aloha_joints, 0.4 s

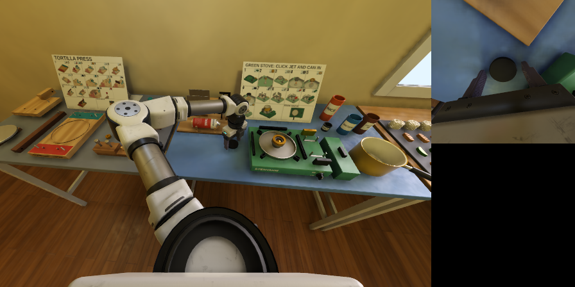R joints -43 101 100 108 83 77 -103, 713 -85 20, 1 0 -100, 64 -77 1, 76. Torso joints 640. Base. Head 0 50. Camera 247 0 567, 64 0 -77, 0 -100 0
[-0.747, 1.759, 1.752, 1.889, 1.449, 1.336, -1.800, 0.69, 0.640, 0.000, 0.000, 0.000, 0.001, 0.872]

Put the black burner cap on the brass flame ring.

[-0.746, 1.758, 1.752, 1.890, 1.450, 1.335, -1.801, 0.33, 0.640, 0.000, 0.000, 0.000, 0.001, 0.872]
